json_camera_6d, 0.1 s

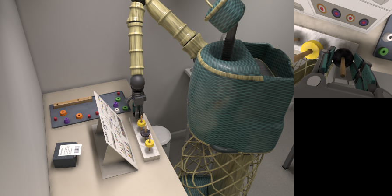R -57 91 1636, -1 79 61, -28 -59 76, 54. Base. Camera 2058, 1 -79 -61
{"arm": {"position": [-0.057, 0.091, 1.636], "rotation": [-0.959, 0.164, -0.232, -0.284, -0.590, 0.756], "gripper": 0.054}, "base": [0.000, 0.000, 0.000]}

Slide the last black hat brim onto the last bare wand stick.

{"arm": {"position": [-0.057, 0.091, 1.637], "rotation": [-0.960, 0.161, -0.230, -0.280, -0.591, 0.757], "gripper": 0.070}, "base": [0.000, 0.000, 0.000]}
